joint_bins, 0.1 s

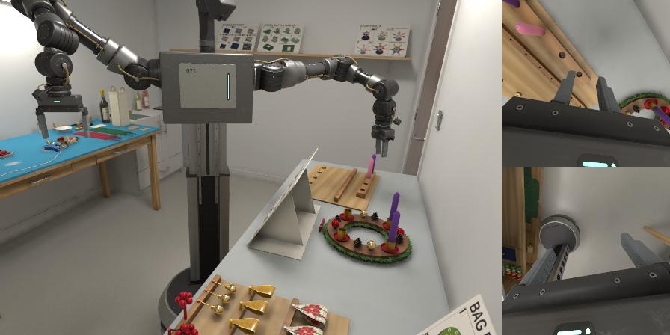R joints -13 129 5 133 -56 20 145, 344 -452 375, 0 0 -100, 0 -100 0, 110. L joints 73 115 -94 89 -67 1 -23, 126 781 219, 0 12 -99, 100 2 0, 37. Torso joints 896. Base. Camera 1397 -43 645, -92 16 -35, 16 99 3

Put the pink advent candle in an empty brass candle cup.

128 128 128 128 128 128 127 255 127 135 122 124 135 130 118 85 128 128 128 128
